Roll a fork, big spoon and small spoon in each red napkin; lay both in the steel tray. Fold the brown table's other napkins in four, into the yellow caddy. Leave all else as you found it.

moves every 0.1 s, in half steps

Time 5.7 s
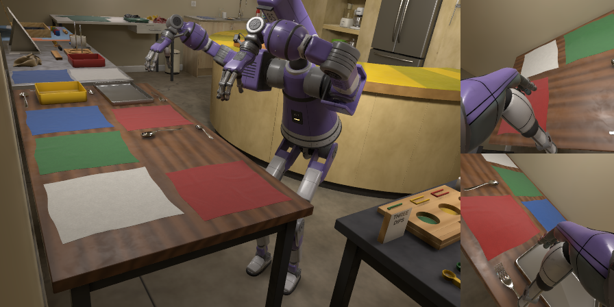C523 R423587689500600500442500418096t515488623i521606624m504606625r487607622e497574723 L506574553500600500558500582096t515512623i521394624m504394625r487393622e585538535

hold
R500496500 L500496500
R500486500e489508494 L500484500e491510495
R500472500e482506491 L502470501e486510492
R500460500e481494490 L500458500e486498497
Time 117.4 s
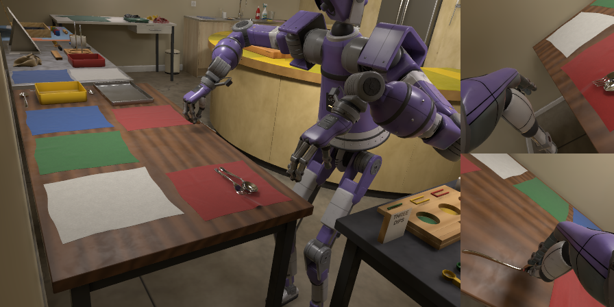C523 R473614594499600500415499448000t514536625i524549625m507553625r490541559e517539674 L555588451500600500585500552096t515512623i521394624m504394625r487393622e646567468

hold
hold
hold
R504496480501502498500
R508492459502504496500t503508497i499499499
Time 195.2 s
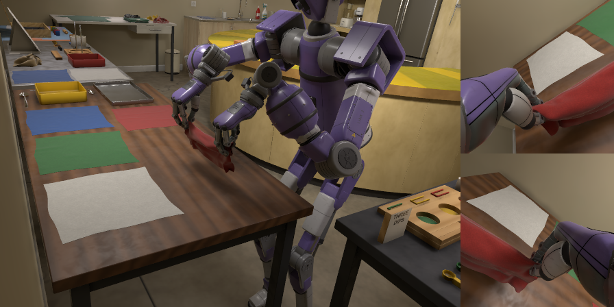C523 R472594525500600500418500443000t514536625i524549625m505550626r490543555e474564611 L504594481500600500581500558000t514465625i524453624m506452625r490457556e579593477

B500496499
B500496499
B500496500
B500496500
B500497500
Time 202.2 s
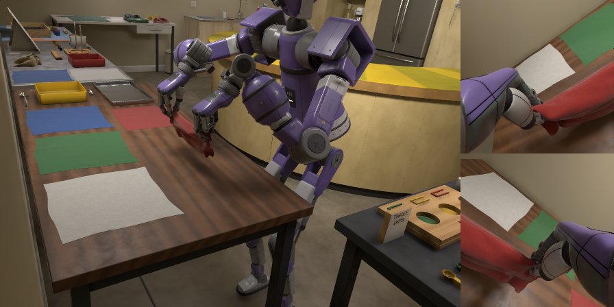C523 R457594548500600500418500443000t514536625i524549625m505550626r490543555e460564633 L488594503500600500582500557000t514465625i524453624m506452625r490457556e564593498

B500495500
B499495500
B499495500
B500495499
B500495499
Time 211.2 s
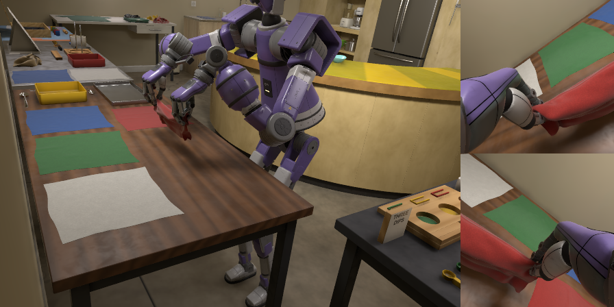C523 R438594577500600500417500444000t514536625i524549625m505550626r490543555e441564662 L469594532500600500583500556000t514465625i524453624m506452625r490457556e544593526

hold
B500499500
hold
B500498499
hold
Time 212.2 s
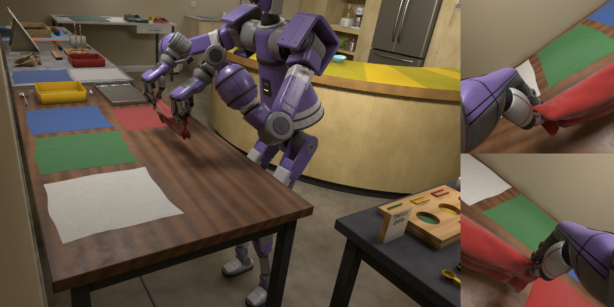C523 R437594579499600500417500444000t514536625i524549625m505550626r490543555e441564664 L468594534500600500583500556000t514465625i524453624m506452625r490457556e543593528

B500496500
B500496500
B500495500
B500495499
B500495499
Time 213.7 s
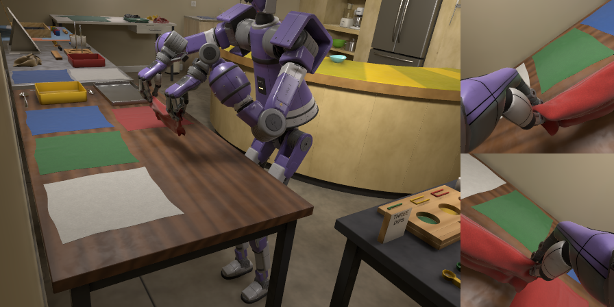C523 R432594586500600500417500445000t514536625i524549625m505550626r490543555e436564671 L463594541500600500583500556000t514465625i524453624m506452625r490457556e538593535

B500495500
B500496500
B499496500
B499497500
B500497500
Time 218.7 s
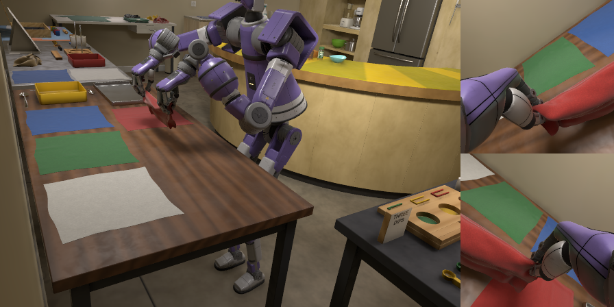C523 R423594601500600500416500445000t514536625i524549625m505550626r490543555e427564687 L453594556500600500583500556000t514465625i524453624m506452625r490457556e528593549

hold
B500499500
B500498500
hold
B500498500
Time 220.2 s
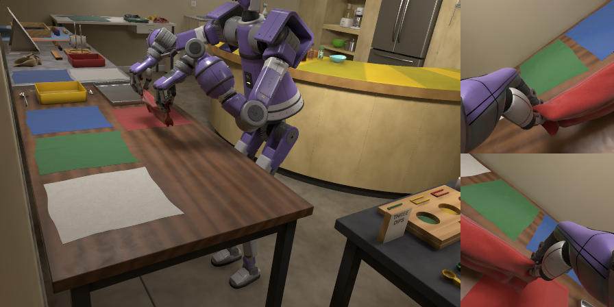C523 R420594606500600500416500445000t514536625i524549625m505550626r490543555e424564691 L450594561500600500583500555000t514465625i524453624m506452625r490457556e525593554

B500495499
B499494500
B499494500
B500495500
B500495500
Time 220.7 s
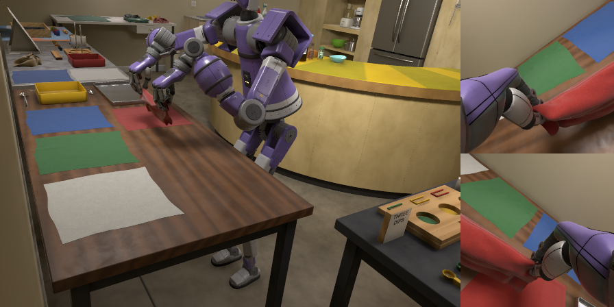C523 R418594609500600500416500445000t514536625i524549625m505550626r490543555e423564694 L448594563500600500583500555000t514465625i524453624m506452625r490457556e523593556

B500495500
B500495500
B500495499
B500495499
B500495500
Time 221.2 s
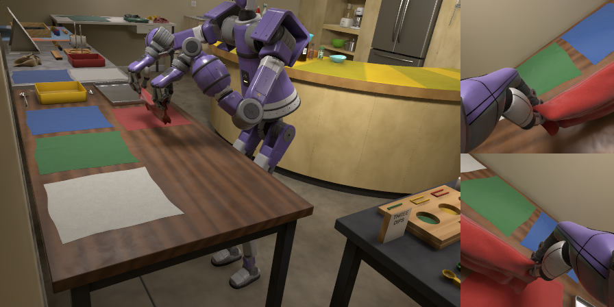C523 R417594611500600500416500445000t514536625i524549625m505550626r490543555e421564696 L447594566500600500583500555000t514465625i524453624m506452625r490457556e522593559

B500496500
B500496500
B500496500
B500497500
B500498500
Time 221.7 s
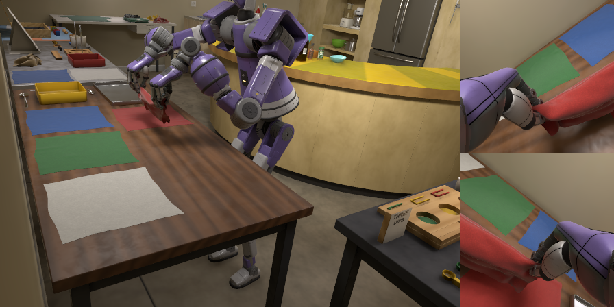C523 R415594613500600500416500445000t514536625i524549625m505550626r490543555e420564698 L445594567500600500583500555000t514465625i524453624m506452625r490457556e520593560

B500498500
B500498500
B500498500
hold
hold
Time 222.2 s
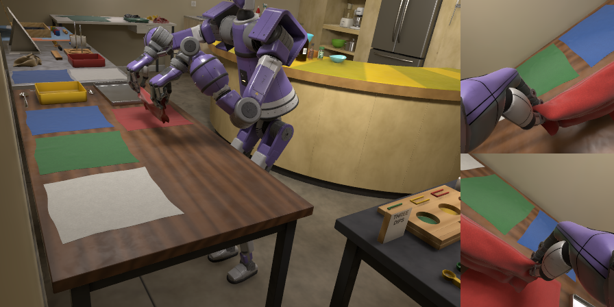C523 R415594614500600500416500445000t514536625i524549625m505550626r490543555e419564699 L445594568500600500583500555000t514465625i524453624m506452625r490457556e520593561

hold
B500499500
hold
B500498500
B500498499
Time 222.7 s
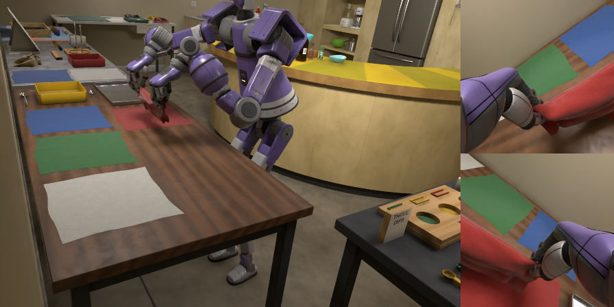C523 R415594614500600500416500445000t514536625i524549625m505550626r490543555e419564699 L445594568500600500583500555000t514465625i524453624m506452625r490457556e520593562

B500497499
B500497500
B500496500
B500495500
B500495500
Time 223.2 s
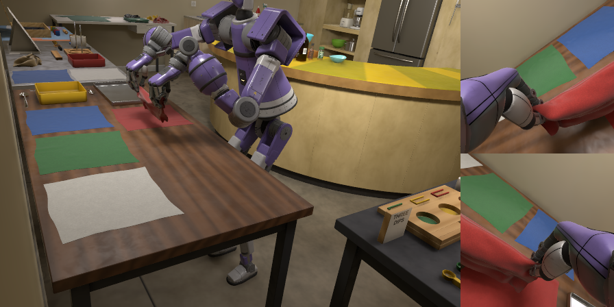C523 R414594616500600500416500446000t514536625i524549625m505550626r490543555e418564701 L444594570500600500583500555000t514465625i524453624m506452625r490457556e518593563

B500495500
B499494500
B499493499
B500492499
B500492500
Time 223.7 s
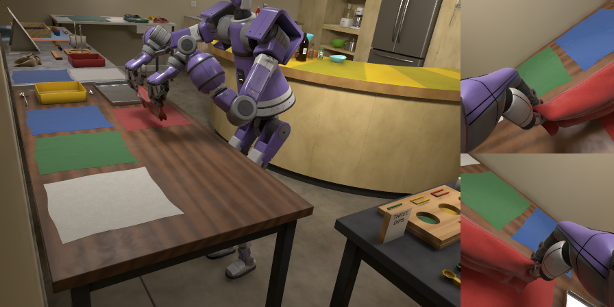C523 R412594619499600500416500446000t514536625i524549625m505550626r490543555e416564704 L442594574500600500584500555000t514465625i524453624m506452625r490457556e517593566

B500492500
B500491500
B500491499
B500490499
B500489499
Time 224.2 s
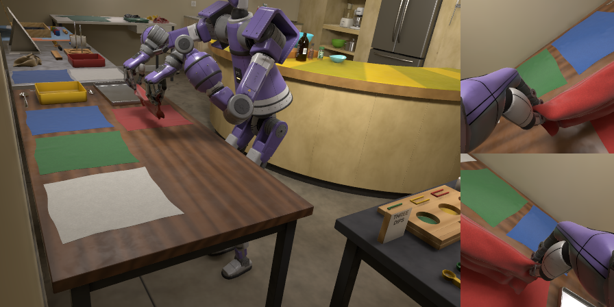C523 R409594624500600500416500446000t514536625i524549625m505550626r490543555e414564709 L439594578500600500584500555000t514465625i524453624m506452625r490457556e514593570

B500488500
B500489500
B499488499
B499488499
B500487500
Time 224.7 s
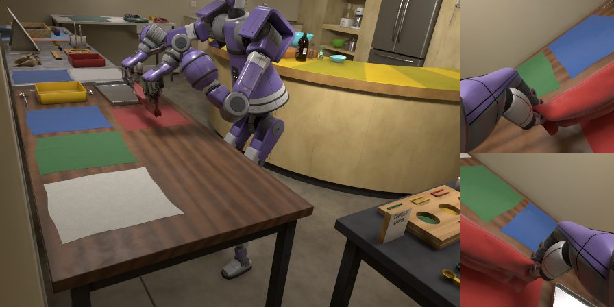C523 R405594629500600500416500446000t514536625i524549625m505550626r490543555e411564714 L435594584500600500584500555000t514465625i524453624m506452625r490457556e510593576

B500487500
B500486499
B500486499
B500485499
B499485499
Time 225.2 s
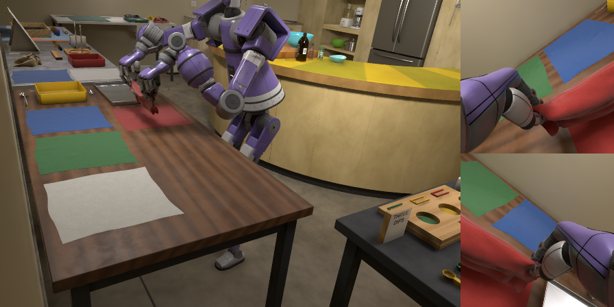C523 R401594636500600500416500446000t514536625i524549625m505550626r490543555e407564721 L431594590500600500584500554000t514465625i524453624m506452625r490457556e506593582

B499485499
B500485500
B500485500
B500484499
B500484499
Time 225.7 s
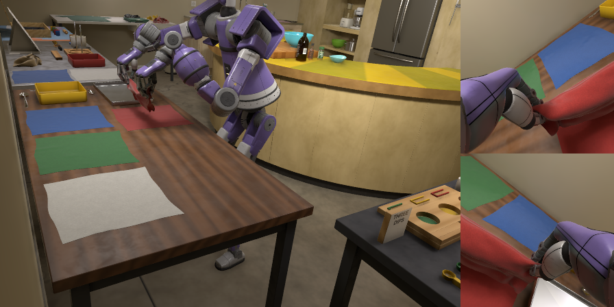C523 R396594644500600500416500446000t514536625i524549625m505550626r490543555e402564728 L426594598500600500584500554000t514465625i524453624m506452625r490457556e501593589

B500483499
B499483499
B499483499
B500483499
B500483499
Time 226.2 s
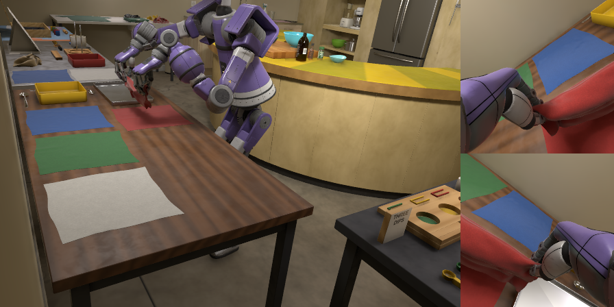C523 R392594652499600500415500447000t514536625i524549625m505550626r490543555e398564737 L421594606500600500584500554000t514465625i524453624m506452625r490457556e496593597

B500482499
B499483499
B499483499
B500483499
B500482500
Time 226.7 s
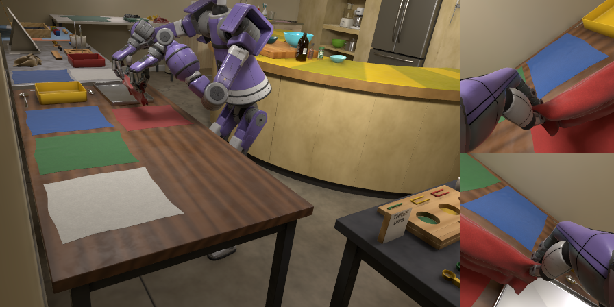C523 R387594660499600500415500447000t514536625i524549625m505550626r490543555e393564745 L416594614500600500584500554000t514465625i524453624m506452625r490457556e491593605

B500481500
B500482499
B499482499
B499482499
B500482499
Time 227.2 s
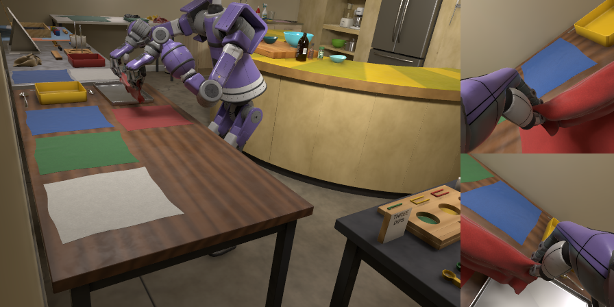C523 R381594669499600500415500447000t514536625i524549625m505550626r490543555e388564754 L410594623500600500585500553000t514465625i524453624m506452625r490457556e485593614

B500483499
B500483499
B499482499
B499482499
B500483499
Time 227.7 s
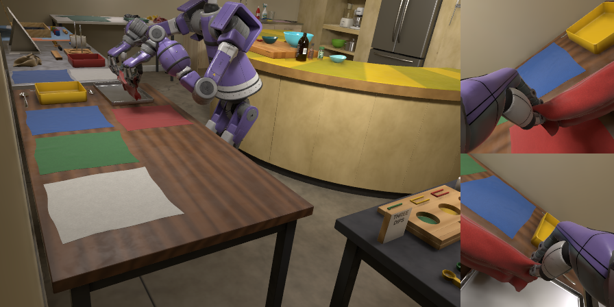C523 R376594678500600500415500448000t514536625i524549625m505550626r490543555e383564762 L405594632500600500585500553000t514465625i524453624m506452625r490457556e480593622

B500483499
B500483499
B500483499
B500483499
B499483500
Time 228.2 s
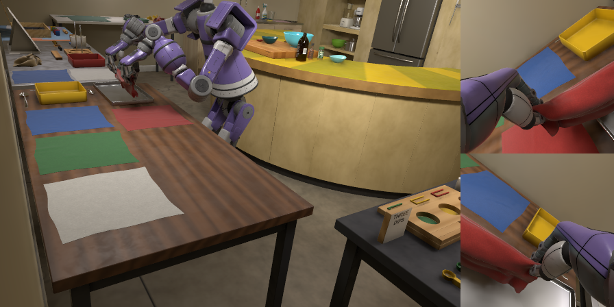C523 R371594686500600500415500448000t514536625i524549625m505550626r490543555e378564771 L400594640500600500585500553000t514465625i524453624m506452625r490457556e475593630

B499484500
B500485499
B500485499
B500484499
B500485499
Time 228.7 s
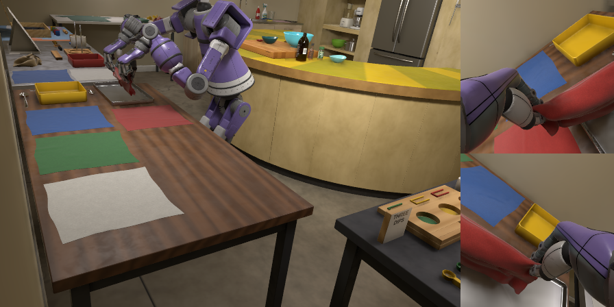C523 R366594694500600500415500448000t514536625i524549625m505550626r490543555e374564778 L395594647500600500585500552000t514465625i524453624m506452625r490457556e470593637

B499485499
B499486500
B500486500
B500486499
B500487499
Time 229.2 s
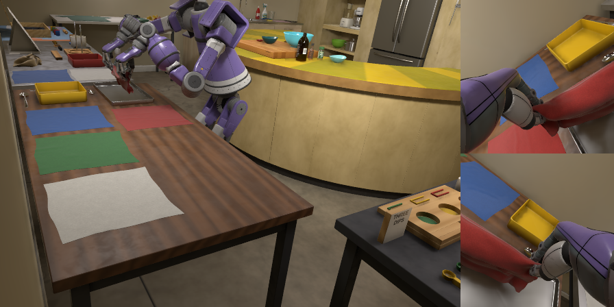C523 R362594701500600500414500448000t514536625i524549625m505550626r490543555e370564785 L391594654500600500585500552000t514465625i524453624m506452625r490457556e466593644

B500488499
B500488499
B499488500
B499488500
B500489499
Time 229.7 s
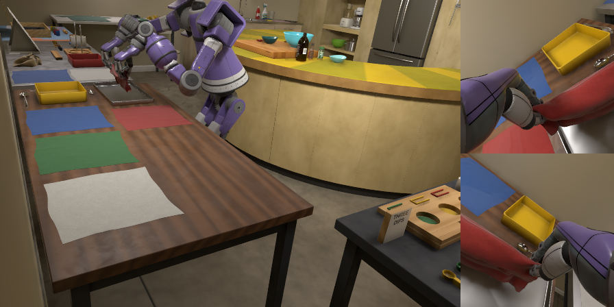C523 R359594707500600500414500448000t514536625i524549625m505550626r490543555e367564791 L388594660500600500585500552000t514465625i524453624m506452625r490457556e463593650

B500490499
B500490500
B500490500
B500491499
B500492499
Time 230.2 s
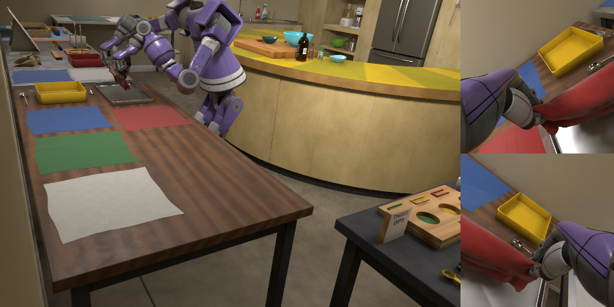C523 R356594712500600500414500449000t514536625i524549625m505550626r490543555e364564796 L385594665500600500585500552000t514465625i524453624m506452625r490457556e460593655

B500492500
B500493500
B500494500
B500494500
B500494500
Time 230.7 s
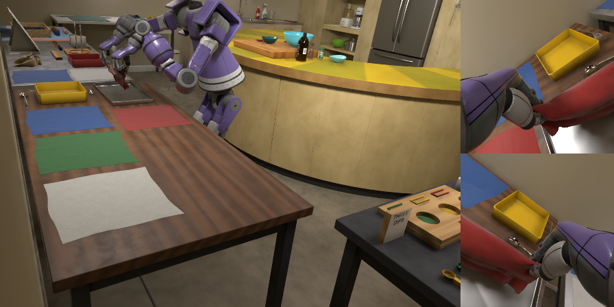C523 R355594714500600500414500449000t514536625i524549625m505550626r490543555e362564799 L383594668500600500585500552000t514465625i524453624m506452625r490457556e458593658

B499495499
B499495499
B500496500
B500497500
B500498500
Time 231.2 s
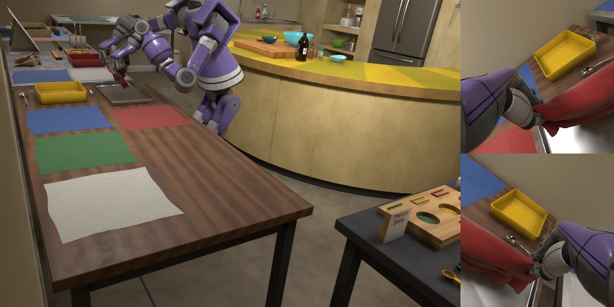C523 R353594717500600500414500449000t514536625i524549625m505550626r490543555e361564802 L382594670500600500586500552000t514465625i524453624m506452625r490457556e456593660

B500498500
hold
hold
hold
hold
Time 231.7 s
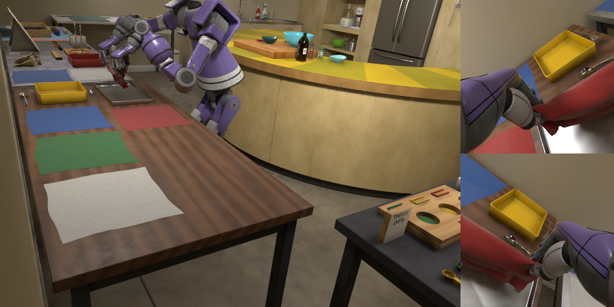C523 R353594717500600500414500449000t514536625i524549625m505550626r490543555e361564802 L382594670500600500586500552000t514465625i524453624m506452625r490457556e456593660

hold
hold
hold
hold
hold
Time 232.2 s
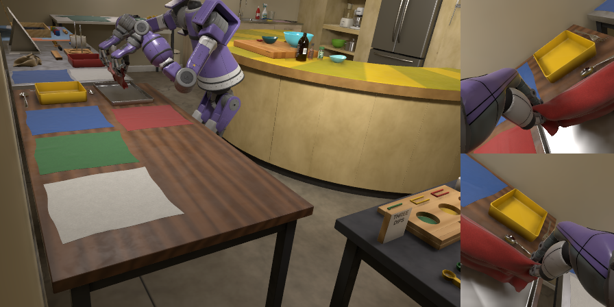C523 R353594717500600500414500449000t514536625i524549625m505550626r490543555e361564802 L382594670500600500586500552000t514465625i524453624m506452625r490457556e456593660

hold
hold
hold
R493500496 L495500497
R486502492 L488502493
R482504488 L483504489
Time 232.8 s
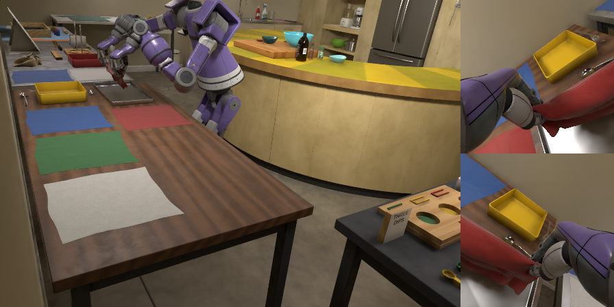C523 R352594716500600500414500449000t514536625i524549625m505550626r490543555e361564802 L380594669500600500586500552000t514465625i524453624m506452625r490457556e456593660

R478506486 L482506488
R476506485 L480506487
R477508488500498500500 L479508489
R477508488 L481508490
R477510488 L482510488
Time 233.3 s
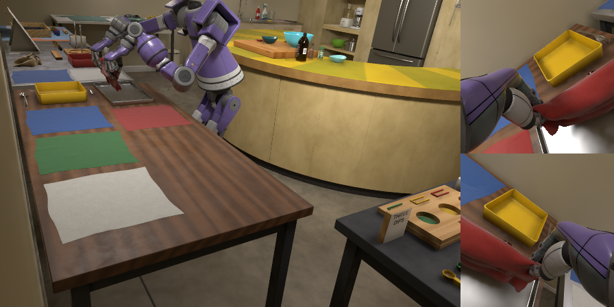C523 R345596712500600500415500448000t514536625i524549625m505550626r490543555e361564799 L374596666500600500586500552000t514465625i524453624m506452625r490457556e454592660

R478510486 L480512487
R478512486 L478512486
R478514486 L478512486
R478516486 L478514486
R479518489 L480518487
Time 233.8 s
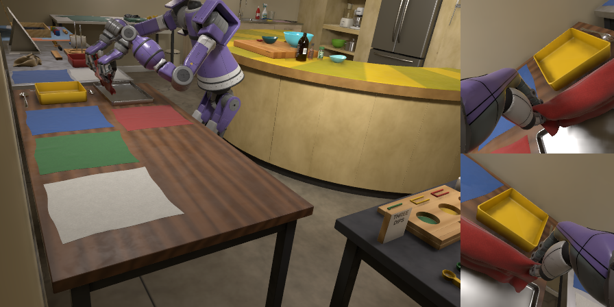C523 R339600708500600500415500448000t514536625i524549625m505550626r490543555e361566796 L369600662500600500586500552000t514465625i524453624m506452625r490457556e452591661

R482520491 L481520490
R489520494 L488520493
R496522498 L496520498
R504524502 L505524503
R509524505 L511526506
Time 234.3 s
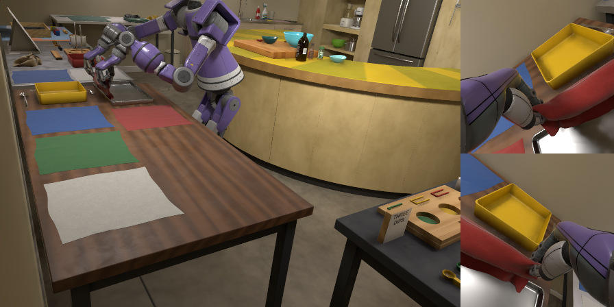C523 R338606707500600500415500448000t514536625i524549625m505550626r490543555e362568795 L367606661500600500586500552000t514465625i524453624m506452625r490457556e453592662

R513522509e502504513 L514524508
R517518511 L516518509
R519516510 L518516512
R521516511 L520516513
R520514513 L521516511
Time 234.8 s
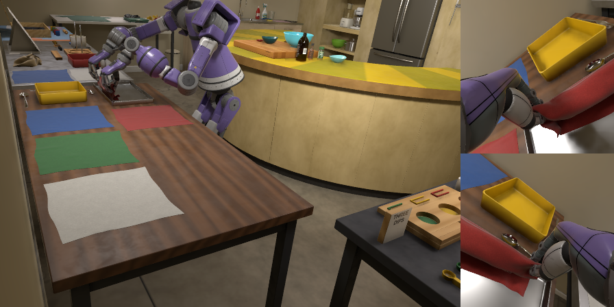C523 R343611710500600500415500448000t514536625i524549625m505550626r490543555e363570799 L372611664500600499586500552000t514465625i524453624m506452625r490457556e459596663

R520514513 L521514511
R520516513 L522514514
R520514513 L520512513
R515512510 L516510509
R511506506 L509508505
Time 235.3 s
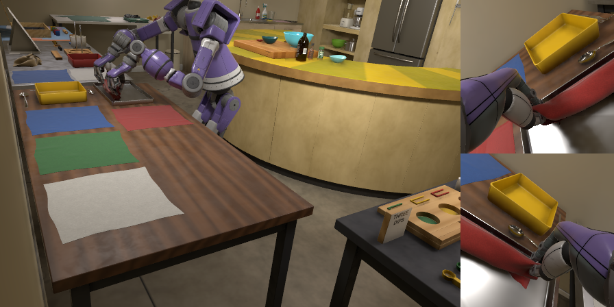C523 R347615713500600500415500448000t514536625i524549625m505550626r490543555e365572802 L377615667500600500586500552000t514465625i524453624m506452625r490457556e464599664

R505504503 L505504503
hold
hold
hold
hold
hold
R500498500
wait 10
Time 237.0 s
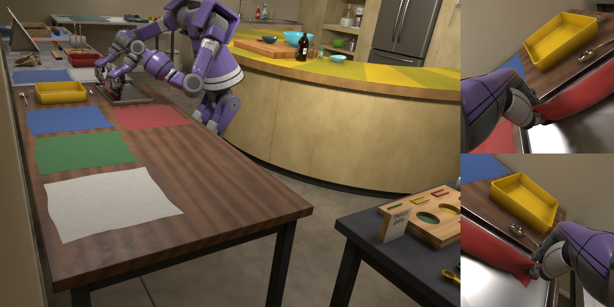C523 R348615714500600500415500448000t514536625i524549625m505550626r490543555e365572802 L377615667500600500586500552000t514465625i524453624m506452625r490457556e464599664

R504500502 L504500502
R507502504 L507502504
R512502507 L512504507
R514502508 L514504508
R513504509 L513504509
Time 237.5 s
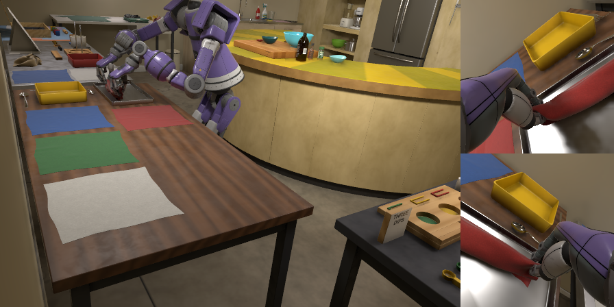C523 R350615715500600500415500448000t514536625i524549625m505550626r490543555e366573803 L379616669500600500586500552000t514465625i524453624m506452625r490457556e466600664

R513506509 L513504509
R513506509 L514506508
R514506508 L514506508
R514506508 L514506508
R511506508 L514506508e513500498
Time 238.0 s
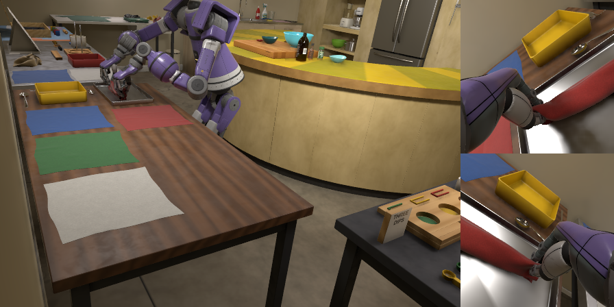C523 R354617717500600500415500448000t514536625i524549625m505550626r490543555e367574806 L383617671500600500586500552000t514465625i524453624m506452625r490457556e470601665

R511506506 L510506507e511498497
R507504504 L504504505
R504502502 L504502502
hold
hold
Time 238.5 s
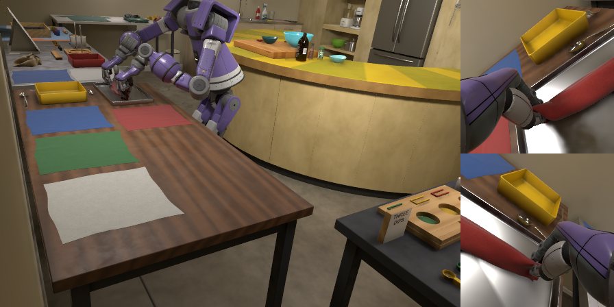C523 R355618718500600500415500448000t514536625i524549625m505550626r490543555e367574806 L385618672500600500586500552000t514465625i524453624m506452625r490457556e472601665

hold
hold
R500502500 L498500499
R500506500 L500504500
R500510500 L500508500
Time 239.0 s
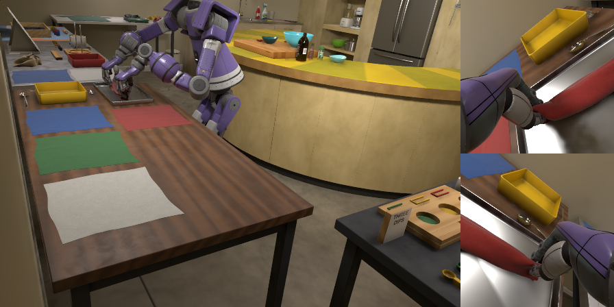C523 R355618718500600500415500448000t514536625i524549625m505550626r490543555e367575806 L385618672500600500586500552000t514465625i524453624m506452625r490457556e472601665

R500510500 L500510500
R500508500 L500508500
R500508500 L500508500
L500506500
hold
